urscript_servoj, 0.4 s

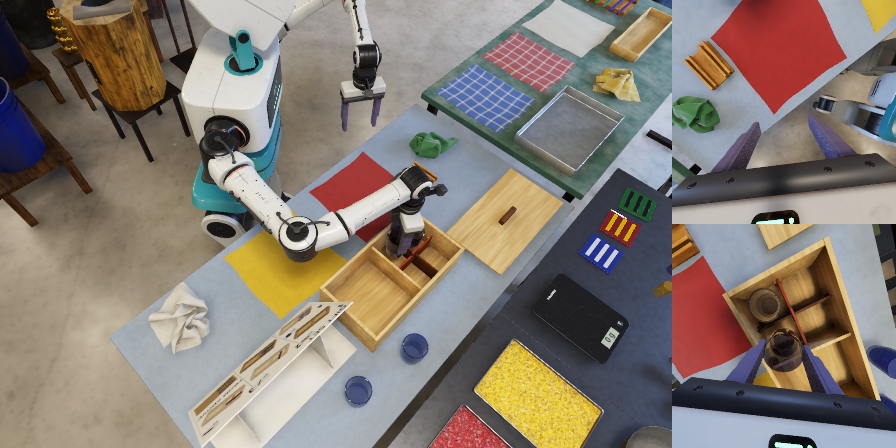R joints 86 47 -79 84 -94 98 20, 528 -292 143, 0 0 -100, 29 -96 0, 65. L joints -66 145 72 115 107 -78 5, 387 121 164, 0 -1 -100, -94 -34 0, 88. Torso joints 369. Base. Camera 374 -951 1211, -2 54 -84, 100 9 4
servoj([1.4998, 0.8148, -1.3740, 1.4625, -1.6344, 1.7073, 0.3489]) # right
rq_move(125) # right
servoj([-1.1479, 2.5279, 1.2550, 2.0118, 1.8616, -1.3669, 0.0943]) # left
rq_move(79) # left
set_torso([0.369])
set_base([0.000, 0.000, 0.0000])

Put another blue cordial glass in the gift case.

servoj([1.4819, 0.8171, -1.3794, 1.4654, -1.6442, 1.6866, 0.3485]) # right
rq_move(135) # right
